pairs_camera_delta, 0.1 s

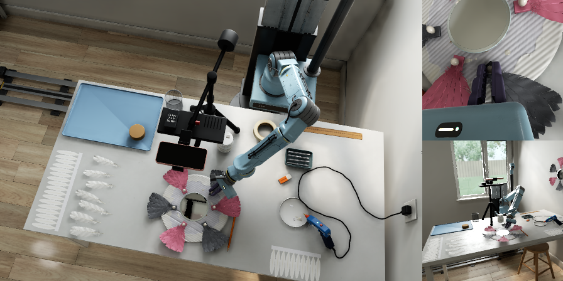R 6 220 1639, -69 59 41, -50 -80 32, 10. Base. Camera 1617, 4 -40 -92

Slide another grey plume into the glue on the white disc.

position x=-9 y=-6 z=-7 rotation rx=+0.0 ry=-0.5 rz=-1.1 grip=-3
